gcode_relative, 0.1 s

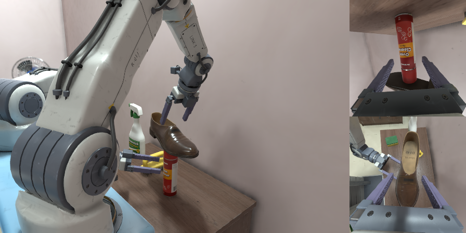R 731 109 1101, 9 49 -86, 98 -19 0, 80. L 699 164 908, 81 -56 -17, 57 82 0, 80. Camera 186 -497 1377, 64 71 -31, 75 -66 3

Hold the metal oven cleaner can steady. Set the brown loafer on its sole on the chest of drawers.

T2 G91 G1 X11.5 Y-7.8 Z-1.6
